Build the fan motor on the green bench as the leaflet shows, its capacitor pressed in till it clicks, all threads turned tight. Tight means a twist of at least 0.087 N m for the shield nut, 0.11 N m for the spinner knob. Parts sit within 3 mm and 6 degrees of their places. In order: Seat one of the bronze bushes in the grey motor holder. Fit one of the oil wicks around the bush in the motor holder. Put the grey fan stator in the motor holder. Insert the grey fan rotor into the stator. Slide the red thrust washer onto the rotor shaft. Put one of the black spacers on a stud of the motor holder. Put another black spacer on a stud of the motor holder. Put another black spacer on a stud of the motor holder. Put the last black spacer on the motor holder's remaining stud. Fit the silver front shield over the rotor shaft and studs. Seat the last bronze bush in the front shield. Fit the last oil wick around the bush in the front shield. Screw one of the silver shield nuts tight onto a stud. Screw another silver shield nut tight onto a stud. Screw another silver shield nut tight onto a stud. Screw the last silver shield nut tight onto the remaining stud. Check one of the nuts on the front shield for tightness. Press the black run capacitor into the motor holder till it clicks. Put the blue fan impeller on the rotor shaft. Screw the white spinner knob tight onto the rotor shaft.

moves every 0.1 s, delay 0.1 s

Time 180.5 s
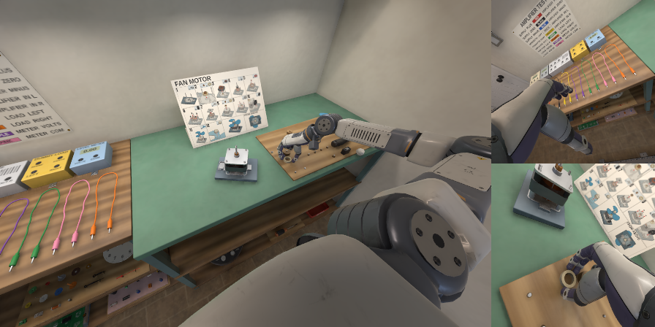C547 R546626378501600500413500549032t515519625i524566625m507565625r490541566l478539560e617560306 L370556238500600500559500419096t515512623i521394624m504394625r487393622l472396602e385550147

Ri500495500m500495500
Rt500503499i499500500m500499500
Rt500508499i499499500m500498499
Rt501513498i499498499m499497498r500500497l501500497
hold
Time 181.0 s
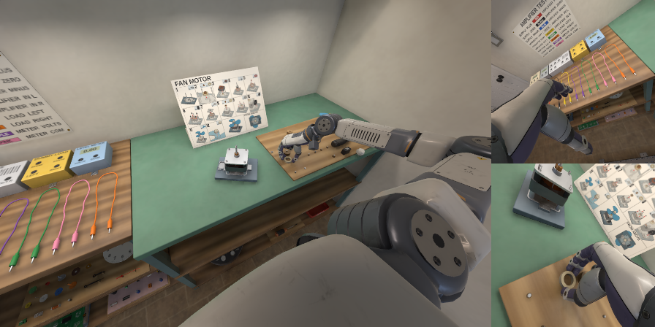C547 R546626378500600501413500549029t515519625i523564625m507562625r490541566l479539560e617560306 L370556238500600500559500419096t515512623i521394624m504394625r487393622l472396602e385550147

R500502500i500496499m500496499r500500497
Rm500496499r500500497l501500497
hold
hold
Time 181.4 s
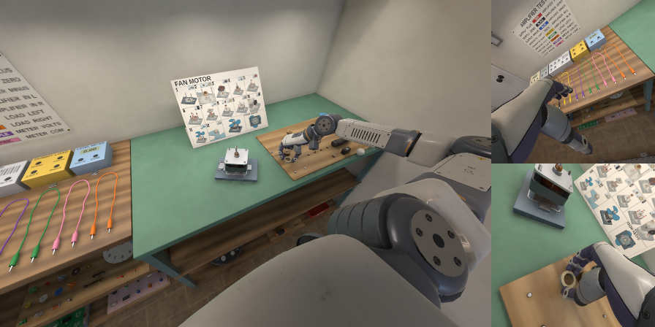C547 R546626378501600500413500549028t515521625i524564625m506562625r490540562l479539556e617560306 L370556238500600500559500419096t515512623i521394624m504394625r487393622l472396602e385550147

Rr500500497l500500498
hold
hold
R499500500r500501498l500501498
R499497500
